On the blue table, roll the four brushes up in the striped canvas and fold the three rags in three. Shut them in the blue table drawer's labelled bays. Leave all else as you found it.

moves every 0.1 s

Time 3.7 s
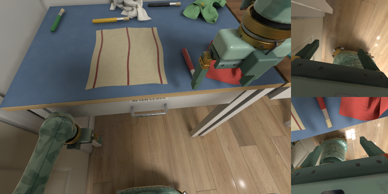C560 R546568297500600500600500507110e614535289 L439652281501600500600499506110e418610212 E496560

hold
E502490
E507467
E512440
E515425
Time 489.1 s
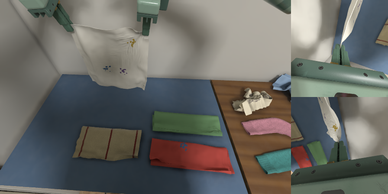C552 R503553353492594532508469595002e569517304 L444552358510595530492531405002e399541296 E500552

hold
hold
hold
hold
hold
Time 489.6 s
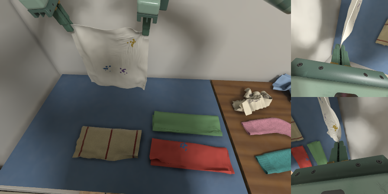C552 R503553353492594532508469595002e569517304 L444552358510595530492531405002e399541296 E500552

hold
hold
hold
hold
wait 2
L500500500
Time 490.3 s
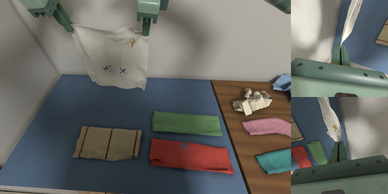C552 R503553353492594532508469595002e569517304 L444552358510595530492531405002e399541296 E500552

R500499500 L500500502 B499498501
R500499502500501500500 L500499504500501500500 B497496504
R500499504500502500500 L500499506 B495493506
R499499505 L499498508501502500500 B494491508
R499499506501502500500 L499499509501502500500 B493489509
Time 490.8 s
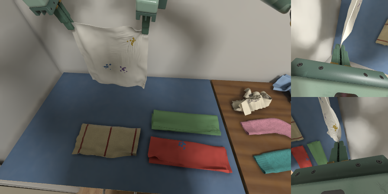C552 R502553355493595532510469595002e568517304 L444552361511595530490531405002e401542298 E500552

R499500507 L500500511 B493488510
R499499506500502500500 L500500511500502500500 B493488510
R499499506500502500500 L499499510 B493489509
R498499506501502500500 L499499508501502500500 B494491508
R499499504 L499499506 B495492507
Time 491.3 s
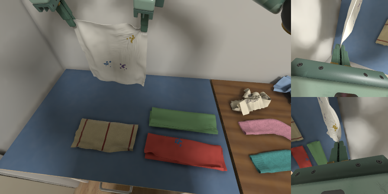C552 R502553359494594533513468594002e564517304 L443552367512595530487531406002e405542300 E500552

R499499502500501500500 L499500504 B497495505
L500500502 B498497502
hold
hold
hold
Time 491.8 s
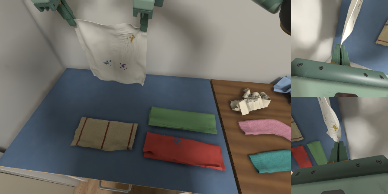C552 R502553359494594532513469594002e564517304 L443552368512595530487531406002e407542300 E500552

hold
hold
R501503502 L500503502
R502508506 L500508506
R502514510500500499500 L500513510
R503517511 L501516512500501499500
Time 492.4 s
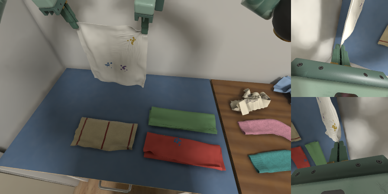C552 R502557362495595532513469594002e563520305 L443556371512595530487531406002e408544300 E500552

R503518508500501499500 L500517509
R502517504499501500500 L499517504500500500500
R500516497498500500500 L499516497498500500500
R499516491497500500500 L499516491497500500500
R499516485496500500500 L498515485496500501500
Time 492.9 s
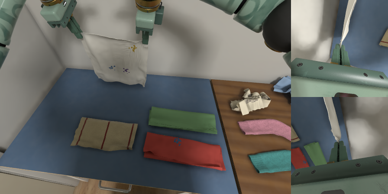C552 R503566363496595530514471595002e563525306 L443565371513595527487529405002e409550300 E500552

R498515481496500501500 L497514481496500501500
R498514479495500501500 L497513479495501500500
R497513478495500500500 L497513478495501500500
R497512478495500500500 L497512478495500501500
R497512478495500501500 L497512478495500501500
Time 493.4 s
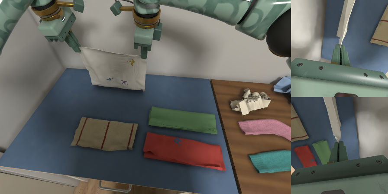C552 R501574351494598521514480597002e567528306 L441573359511598519486520403002e401553295 E500552

R498512477495500501500 L497511478495500500500
R498512477496500500500 L497511477495500500500e488506490
R498511478496500500500 L497511477496500501500
R497511478495500501500 L497511478496500501500
R497512478496500501500 L497511478496500500500
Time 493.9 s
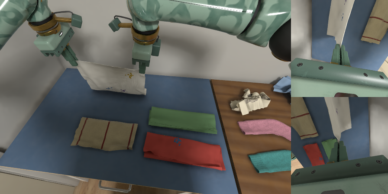C552 R499581339493599513514488598002e570530306 L439580348510599511486513402002e394556290 E500552

R497512478496500500500 L497512478496500500500
R498512478496500500500 L497512478496500501500
R498512479496500500500 L497512479496500501500
R498513480496500501500 L498513480496500500500
R497515482496500501500 L498515482496500500500
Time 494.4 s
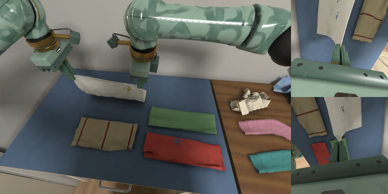C552 R498588328492599507514495599002e572533307 L438587337510599505486506401002e388558284 E500552

R498518484496500501500 L498517484495500501500
R498520486495500500500 L498519486495500501500
R499521487495500501500 L498521488495500501500e499512494
R498521488495500501500 L498522488495500501500
R498521489495500501500 L499521488494500501500
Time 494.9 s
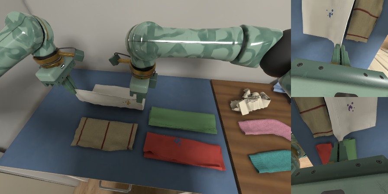C552 R497598322491600499514503599002e572540307 L437597330508600496486497401002e386563280 E500552

R499521489494500501500 L499521489494500501500
R499521489494500501500 L498521489494500500500
R499520489495500501500 L498520489495500500500
R499516491496500500500 L499516491496500501500
R499512493497500500500 L499512494497500501500
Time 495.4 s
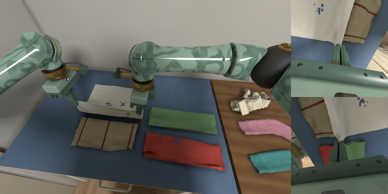C552 R496609316490599489514513598002e572548306 L436608325507599486486487402002e386567278 E500552

L500506497
hold
L500499499
hold
hold
R500500499
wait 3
